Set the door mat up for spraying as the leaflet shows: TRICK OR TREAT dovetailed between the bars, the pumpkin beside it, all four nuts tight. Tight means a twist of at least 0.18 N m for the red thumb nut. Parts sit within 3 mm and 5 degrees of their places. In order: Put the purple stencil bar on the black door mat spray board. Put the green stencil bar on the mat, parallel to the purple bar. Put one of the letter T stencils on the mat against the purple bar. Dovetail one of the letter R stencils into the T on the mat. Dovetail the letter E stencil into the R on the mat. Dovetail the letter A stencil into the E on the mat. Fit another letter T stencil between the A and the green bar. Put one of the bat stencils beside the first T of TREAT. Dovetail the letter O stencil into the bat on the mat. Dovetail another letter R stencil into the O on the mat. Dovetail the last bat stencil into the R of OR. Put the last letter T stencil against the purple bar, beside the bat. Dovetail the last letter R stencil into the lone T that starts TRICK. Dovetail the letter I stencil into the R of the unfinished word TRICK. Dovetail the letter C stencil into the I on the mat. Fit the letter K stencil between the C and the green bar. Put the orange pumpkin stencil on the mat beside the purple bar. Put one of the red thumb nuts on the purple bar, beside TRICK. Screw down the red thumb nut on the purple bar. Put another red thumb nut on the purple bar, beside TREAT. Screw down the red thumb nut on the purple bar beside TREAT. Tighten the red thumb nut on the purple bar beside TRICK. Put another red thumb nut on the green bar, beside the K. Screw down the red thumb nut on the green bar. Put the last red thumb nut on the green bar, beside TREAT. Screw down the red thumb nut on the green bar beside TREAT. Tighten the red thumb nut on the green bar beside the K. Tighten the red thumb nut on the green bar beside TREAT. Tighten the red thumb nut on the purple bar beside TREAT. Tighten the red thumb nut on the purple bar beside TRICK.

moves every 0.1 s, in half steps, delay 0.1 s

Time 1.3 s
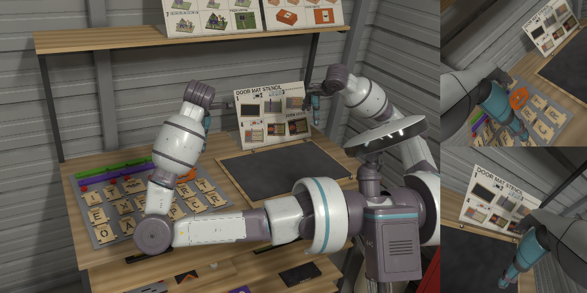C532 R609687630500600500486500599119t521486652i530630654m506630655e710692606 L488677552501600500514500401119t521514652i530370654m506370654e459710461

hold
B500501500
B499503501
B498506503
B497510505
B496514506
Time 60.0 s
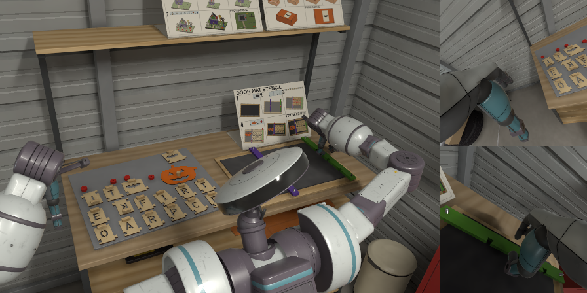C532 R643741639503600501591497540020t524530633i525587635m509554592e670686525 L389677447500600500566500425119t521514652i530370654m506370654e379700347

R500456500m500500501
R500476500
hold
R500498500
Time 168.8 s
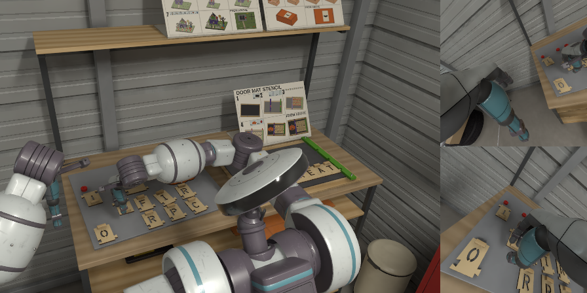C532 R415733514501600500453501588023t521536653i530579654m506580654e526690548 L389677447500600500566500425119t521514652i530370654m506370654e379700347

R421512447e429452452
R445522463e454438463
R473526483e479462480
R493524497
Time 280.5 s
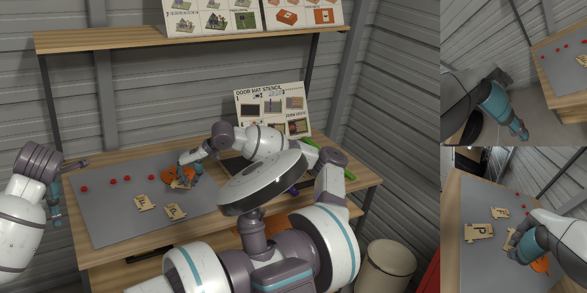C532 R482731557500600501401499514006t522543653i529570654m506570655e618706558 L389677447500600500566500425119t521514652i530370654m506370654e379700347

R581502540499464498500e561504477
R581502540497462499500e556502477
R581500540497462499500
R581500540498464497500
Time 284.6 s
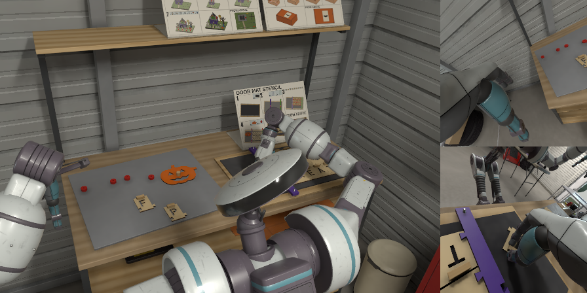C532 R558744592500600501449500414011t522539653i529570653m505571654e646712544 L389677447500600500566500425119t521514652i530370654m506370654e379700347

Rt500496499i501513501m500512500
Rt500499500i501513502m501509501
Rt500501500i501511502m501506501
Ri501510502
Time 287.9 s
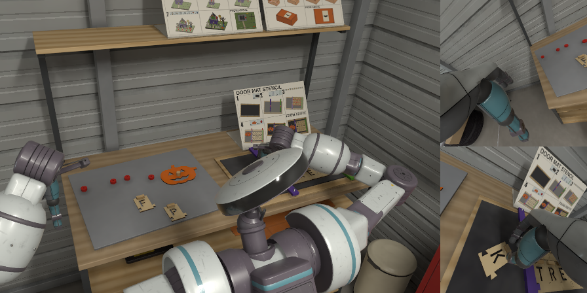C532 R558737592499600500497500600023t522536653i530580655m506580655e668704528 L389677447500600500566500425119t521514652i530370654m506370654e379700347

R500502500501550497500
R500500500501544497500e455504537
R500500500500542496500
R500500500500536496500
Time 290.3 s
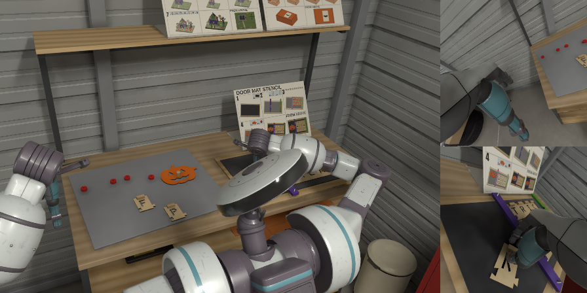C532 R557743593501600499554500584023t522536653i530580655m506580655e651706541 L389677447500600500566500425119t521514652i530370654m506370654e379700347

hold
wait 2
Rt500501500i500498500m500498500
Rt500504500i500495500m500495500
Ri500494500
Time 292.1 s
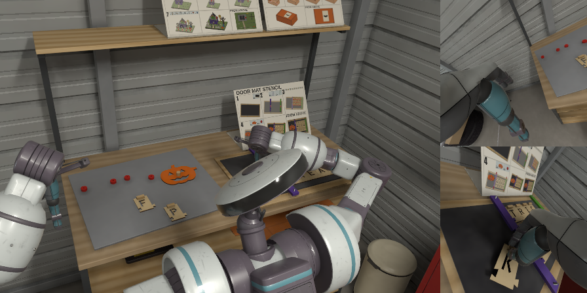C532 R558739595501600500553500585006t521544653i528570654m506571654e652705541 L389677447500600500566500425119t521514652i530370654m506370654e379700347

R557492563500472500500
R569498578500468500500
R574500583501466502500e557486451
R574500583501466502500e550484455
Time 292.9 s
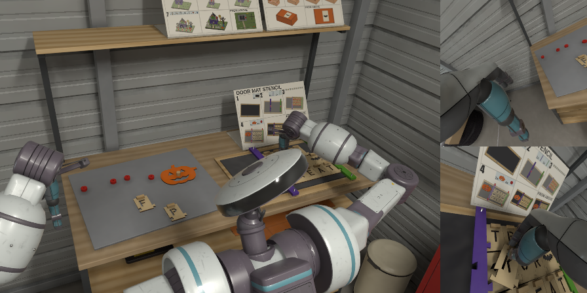C532 R586737627502600499509501600006t521544653i528570654m506571654e669702527 L389677447500600500566500425119t521514652i530370654m506370654e379700347

R575500585501466502500
R575500585504466502500e502496499
R575500585504466502500e494496506
R574500583503468501500
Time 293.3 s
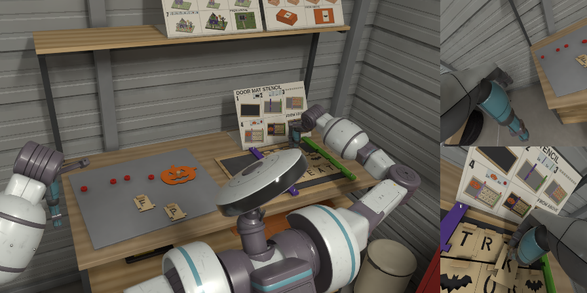C532 R603738645501600499484501599006t521544653i528570654m506571654e670702526 L389677447500600500566500425119t521514652i530370654m506370654e379700347

R571502578501468502500
R563502572501470502500
R546504552503480501500
R525508529503490501500
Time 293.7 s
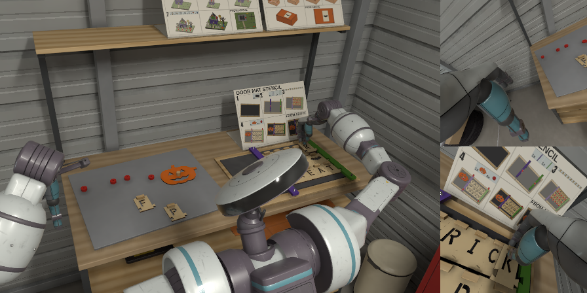C532 R617738661500600499462501592006t521544653i528570654m506571654e664703532 L389677447500600500566500425119t521514652i530370654m506370654e379700347

hold
hold
hold
R501500502502500499500
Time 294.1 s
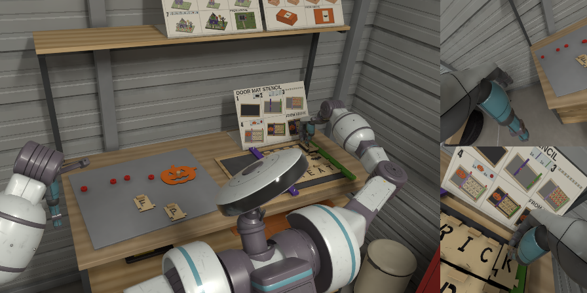C532 R619739663500600500459500591006t521544653i528570654m506571654e662703533 L389677447500600500566500425119t521514652i530370654m506370654e379700347

hold
R500502500
R500504500499500498500
R501508502496498498500
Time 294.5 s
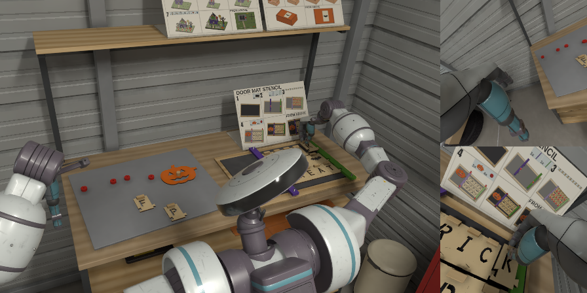C532 R619739663500600501459500591006t521544653i528570654m506571654e662703533 L389677447500600500566500425119t521514652i530370654m506370654e379700347

R501508502
R501508502
R500508500
R500508500
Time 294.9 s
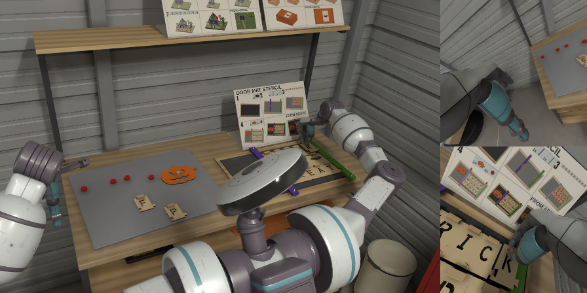C532 R619741663501600499458501591006t521544653i528570654m506571654e661704534 L389677447500600500566500425119t521514652i530370654m506370654e379700347

R500508500
R500500500
hold
hold
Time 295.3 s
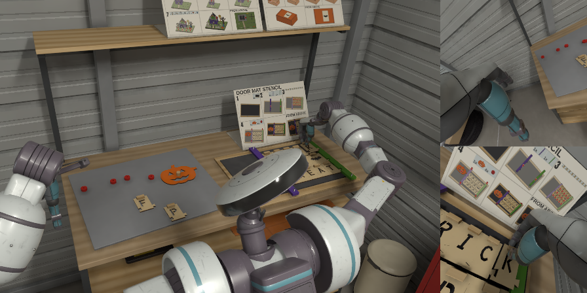C532 R619741663501600499458501591006t521544653i528570654m506570654e661704534 L389677447500600500566500425119t521514652i530370654m506370654e379700347

R500502500
hold
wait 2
R500496500
R500492500
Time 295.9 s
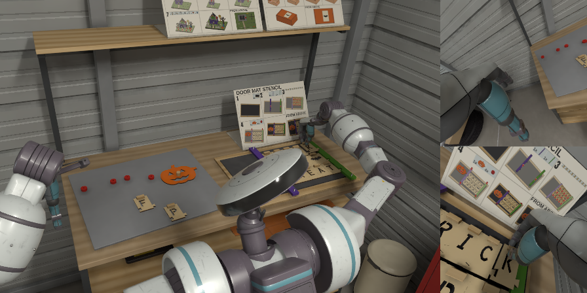C532 R619741663501600499458501591006t521544653i528570654m506570654e661704534 L389677447500600500566500425119t521514652i530370654m506370654e379700347

R500494500499500505500
R500498500497500511500
Rt502524491m500493497
hold
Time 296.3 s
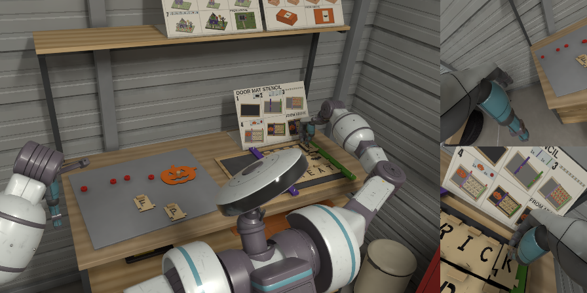C532 R619740663497600498458501591006t521544653i528570654m506571654e661704534 L389677447500600500566500425119t521514652i530370654m506370654e379700347

hold
R500500500
R500500500499500498500
R500500500500500496500
R497502499500500496500
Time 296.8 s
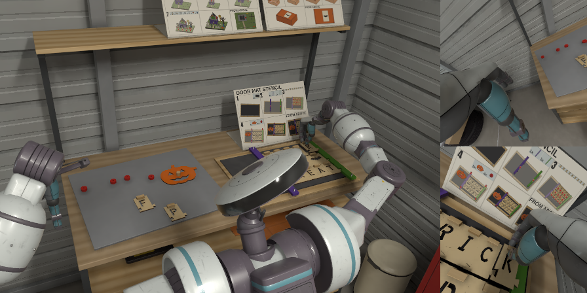C532 R619740663497600498458501591006t521544653i528570654m505571654e661704534 L389677447500600500566500425119t521514652i530370654m506370654e379700347

R499504498
R500508500
R500510500
R500508500
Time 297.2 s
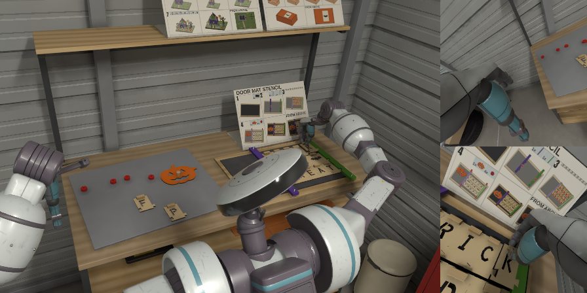C532 R619741663499600497458502591006t521544653i528570654m505571654e661704534 L389677447500600500566500425119t521514652i530370654m506370654e379700347

hold
hold
hold
R500500500502500499500
R500500500503500498500
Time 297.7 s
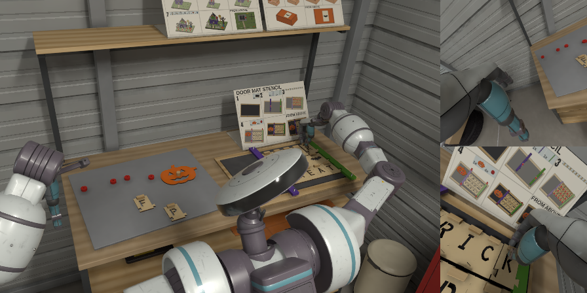C532 R619742663499600498458502591006t521544653i528570654m505571654e661704534 L389677447500600500566500425119t521514652i530370654m506370654e379700347

hold
R499502498
R499506498
R500508500
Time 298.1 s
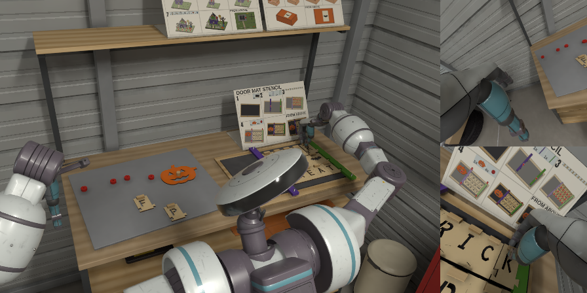C532 R619742663500600499458501591006t521544653i528570654m505571654e662704534 L389677447500600500566500425119t521514652i530370654m506370654e379700347

R500508500
R500506500
hold
hold
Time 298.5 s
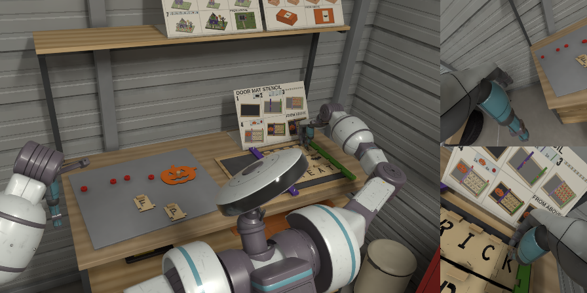C532 R619743663500600499458501591006t520544653i528570654m505571654e662705534 L389677447500600500566500425119t521514652i530370654m506370654e379700347

Rt501515495i501490496m501496498
Rt500502500i500498500m500499500
Rt500499500i500501500m500501500
hold
Rt500500499i500501499m500501499
Rt500499500m500501500
Rt500496500i499504500m500504500
Rt501494500i500507500m500505500
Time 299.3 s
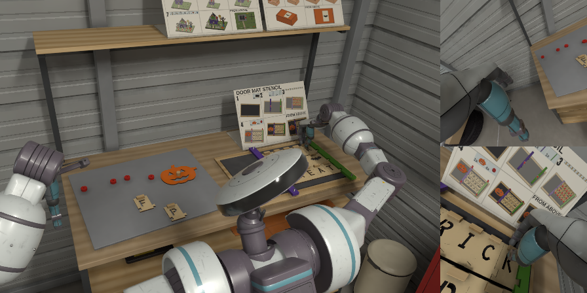C532 R619743663500600499458501591010t520542652i529572654m505573654e662705534 L389677447500600500566500425119t521514652i530370654m506370654e379700347

Rt501494500i501505500
Rt501495501
Rt501496501
R500500500m501501500
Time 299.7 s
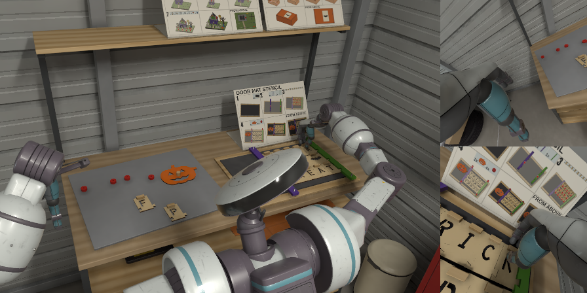C532 R619743663500600499458501591021t521536653i529578654m505578654e662705534 L389677447500600500566500425119t521514652i530370654m506370654e379700347

R500498500
R500496500m501500501
R500490500t500496501i500505501m500505501
R500478500t500497500
R490464495t500498500i500505500
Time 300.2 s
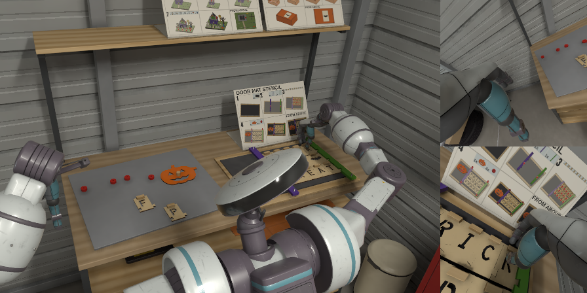C532 R619742663500600499458501591025t522534653i529579654m506579655e662705534 L389677447500600500566500425119t521514652i530370654m506370654e379700347

R466456483
R441462473t500501500
R420480462502498499500e507492496
R407494456e507496493
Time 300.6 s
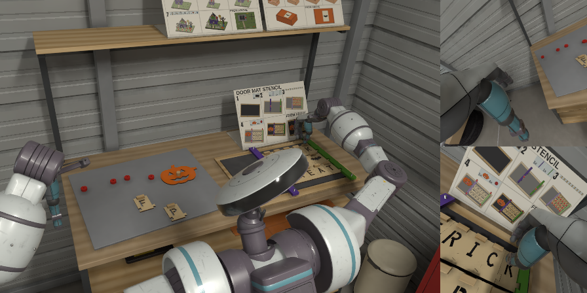C532 R612734660500600499458501591031t522532653i529584654m506583655e662703534 L389677447500600500566500425119t521514652i530370654m506370654e379700347

R404500453501498502500e502502499
R402500454e498500501
R402500454501498502500
R402500454
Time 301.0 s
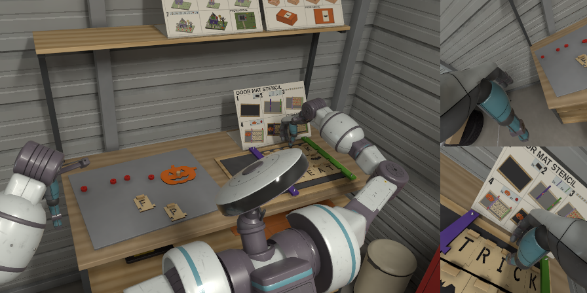C532 R591734650500600500457499590031t522532653i529584654m506583655e663703533 L389677447500600500566500425119t521514652i530370654m506370654e379700347

R404502453
R404500453501498502500
R402500454e476502519
R402500454e473500521
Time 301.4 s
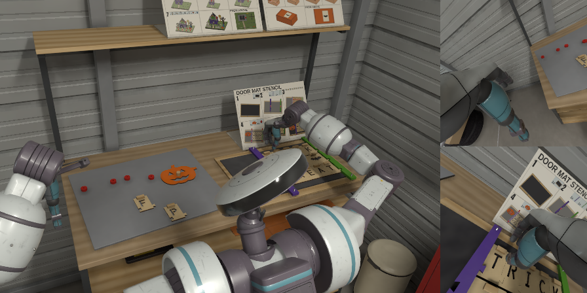C532 R570734640499600502456498590031t522532653i529584654m506583655e659704536 L389677447500600500566500425119t521514652i530370654m506370654e379700347

R404500453501498502500e468502524
R404502453e463504527
R405502455
R402500455
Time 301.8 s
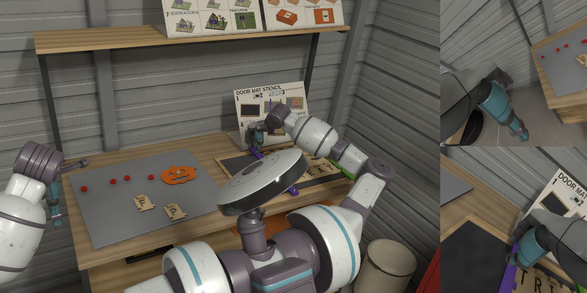C532 R549734630499600503455497589031t522532653i529584654m506583655e653704541 L389677447500600500566500425119t521514652i530370654m506370654e379700347

R402498454503498501500
R402500454e446506531
R404502453e446498531
R404500453501498502500
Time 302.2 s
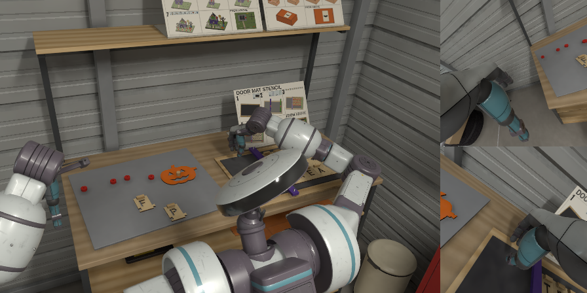C532 R527734621498600504455496589031t522532653i529584654m506583655e642706547 L389677447500600500566500425119t521514652i530370654m506370654e379700347

R404500453
R402500454
R402502455502498499500e426502529
R404500453503498501500e422498526
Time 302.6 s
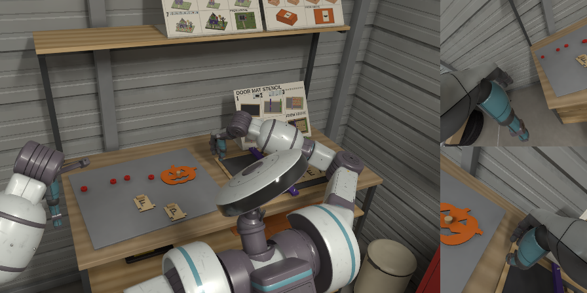C532 R506734611498600504454495589031t522532653i529584654m506583655e628707554 L389677447500600500566500425119t521514652i530370654m506370654e379700347

R404498453e423500524
R404502453e418502522
R402500454503498501500e414500520
R405502455e416500516
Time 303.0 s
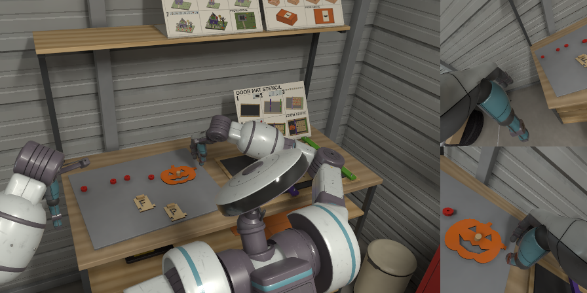C532 R485734601497600505453494588031t522532653i529584654m506583655e610707560 L389677447500600500566500425119t521514652i530370654m506370654e379700347

R411506458e420504511
R430516466e436508506
R460526480
R486528492501498502500
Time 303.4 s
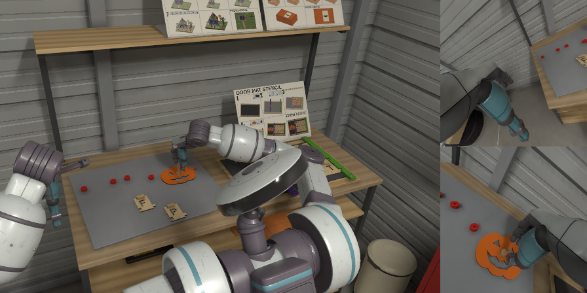C532 R466735592497600506453493588031t522532653i529584654m506583655e593708562 L389677447500600500566500425119t521514652i530370654m506370654e379700347

R497516499
hold
hold
hold
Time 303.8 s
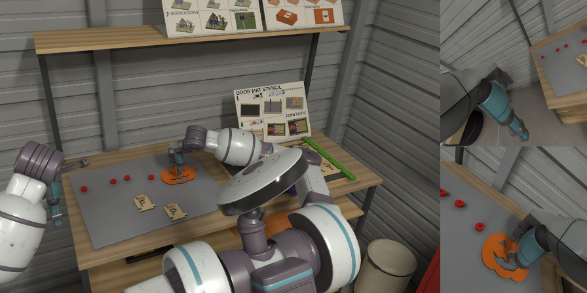C532 R464739591497600507452492587031t522532653i529584654m506583655e592710562 L389677447500600500566500425119t521514652i530370654m506370654e379700347

R501512502500502500500
R501524502
R501530502
R500526500
